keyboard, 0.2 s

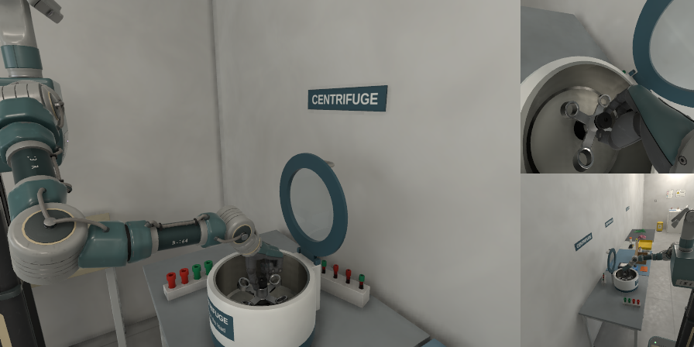R -8 459 676, 0 100 -1, 64 0 77, 18, tips 15 24 125, 15 70 125, 7 45 69, -10 41 63, -22 40 56. Base. Camera 605, -1 25 97, 100 3 0

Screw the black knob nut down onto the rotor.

> x1 thumb -11 3 0 index 10 -3 0
